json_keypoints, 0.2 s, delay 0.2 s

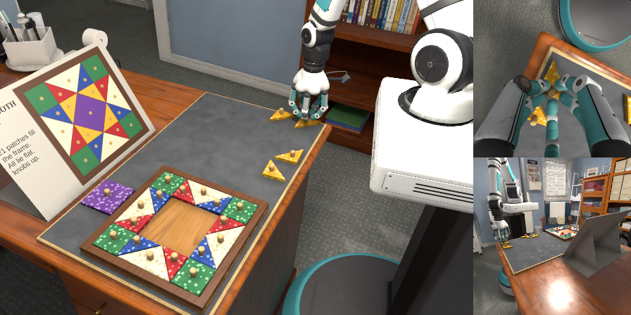R 338 -270 52, 0 0 -100, 62 79 0, 23, tips 0 -19 147, 19 -7 146, 11 16 147, -12 16 147, -19 -6 147. Base. Camera 241 770 704, 23 -74 -63, -95 -30 1
{"arm": {"points": [338.6, -270.3, 171.9, 324.9, -287.1, 52.0, 351.2, -253.3, 51.9], "thumb": [0.0, -18.8, 146.6], "index": [19.4, -6.6, 146.5], "middle": [11.5, 15.9, 146.8], "ring": [-11.7, 15.9, 146.9], "little": [-19.2, -6.0, 146.6]}, "base": [0.0, 0.0, 0.000]}

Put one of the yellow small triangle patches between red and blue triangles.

{"arm": {"points": [339.0, -270.7, 162.6, 332.4, -278.7, 42.6, 344.8, -262.9, 42.5], "thumb": [0.0, -11.1, 146.6], "index": [12.7, -4.1, 146.5], "middle": [6.9, 9.2, 146.8], "ring": [-7.1, 9.2, 146.9], "little": [-11.7, -3.8, 146.6]}, "base": [0.2, 0.2, -0.001]}
